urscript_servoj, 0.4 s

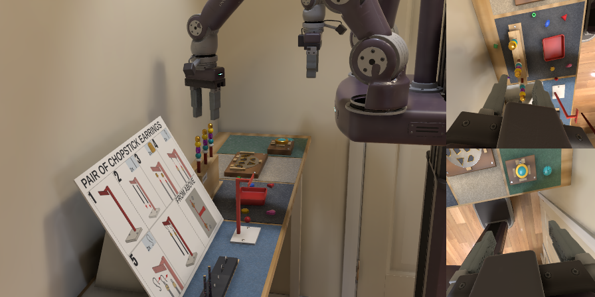R joints 40 -12 27 129 -1 36 -39, 239 -337 1082, 0 0 -100, 0 -100 0, 94. L joints -17 28 22 83 0 46 -93, 483 63 1037, 0 0 -100, -94 34 0, 45. Torso joints 784. Base. Camera 117 1372 1389, 23 -92 -31, -97 -23 -2
servoj([0.6900, -0.2008, 0.4743, 2.2468, -0.0106, 0.6202, -0.6816]) # right
rq_move(0) # right
servoj([-0.2905, 0.4916, 0.3815, 1.4571, -0.0017, 0.8093, -1.6310]) # left
rq_move(133) # left
set_torso([0.784])
set_base([0.000, 0.000, 0.0000])

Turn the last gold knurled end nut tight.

servoj([0.6882, -0.1994, 0.4742, 2.2453, -0.0110, 0.6206, -0.6795]) # right
servoj([-0.2970, 0.3949, 0.3437, 1.4933, -0.0010, 0.9132, -1.6253]) # left
